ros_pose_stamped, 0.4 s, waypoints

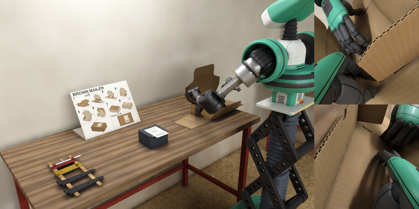R 468 -93 846, 2 3 -100, 13 99 3, 96, tips 14 -37 105, 21 130 107, 3 131 108, -13 131 104, -31 125 83. L 501 81 869, 31 2 -95, -10 99 -1, 0, tips 18 -36 124, 21 -48 125, 5 -50 124, -12 -51 120, -27 -49 109. Base. Camera -637 1364 1559, 72 -60 -34, -64 -76 -3
right_pose: {position: {x: 0.4677, y: -0.0931, z: 0.8463}, orientation: {x: 0.066, y: 0.998, z: 0.013, w: 0.007}}
right_gripper: {position: 0.0960}
right_thumb: {thumb_x: 0.0141, thumb_y: -0.0373, thumb_z: 0.1047}
right_index: {index_x: 0.0207, index_y: 0.1298, index_z: 0.1069}
right_middle: {middle_x: 0.0033, middle_y: 0.1309, middle_z: 0.1078}
right_ring: {ring_x: -0.0127, ring_y: 0.1309, ring_z: 0.1043}
right_little: {little_x: -0.0310, little_y: 0.1250, little_z: 0.0832}
left_pose: {position: {x: 0.5009, y: 0.0812, z: 0.8687}, orientation: {x: -0.051, y: 0.986, z: 0.002, w: 0.158}}
left_gripper: {position: 0.0000}
left_thumb: {thumb_x: 0.0176, thumb_y: -0.0357, thumb_z: 0.1240}
left_index: {index_x: 0.0208, index_y: -0.0478, index_z: 0.1248}
left_middle: {middle_x: 0.0046, middle_y: -0.0501, middle_z: 0.1236}
left_ring: {ring_x: -0.0119, ring_y: -0.0507, ring_z: 0.1204}
left_little: {little_x: -0.0271, little_y: -0.0489, little_z: 0.1093}
base: {forward: 0.0000, left: 0.0000, turn_left: 0.000}

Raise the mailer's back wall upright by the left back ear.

right_pose: {position: {x: 0.4694, y: -0.1108, z: 0.8633}, orientation: {x: 0.065, y: 0.998, z: -0.003, w: -0.005}}
right_thumb: {thumb_x: 0.0153, thumb_y: -0.0257, thumb_z: 0.1149}
right_index: {index_x: 0.0207, index_y: 0.1196, index_z: 0.1157}
right_middle: {middle_x: 0.0043, middle_y: 0.1173, middle_z: 0.1180}
right_ring: {ring_x: -0.0127, ring_y: 0.1207, ring_z: 0.1130}
right_little: {little_x: -0.0284, little_y: 0.1174, little_z: 0.0918}
left_pose: {position: {x: 0.5034, y: 0.0856, z: 0.8474}, orientation: {x: -0.050, y: 0.987, z: 0.008, w: 0.150}}
left_thumb: {thumb_x: 0.0171, thumb_y: -0.0518, thumb_z: 0.1189}
left_index: {index_x: 0.0195, index_y: -0.0396, index_z: 0.1212}
left_middle: {middle_x: 0.0047, middle_y: -0.0494, middle_z: 0.1232}
left_ring: {ring_x: -0.0120, ring_y: -0.0509, ring_z: 0.1204}
left_little: {little_x: -0.0268, little_y: -0.0482, little_z: 0.1090}
base: {forward: 0.0000, left: -0.0002, turn_left: 0.000}
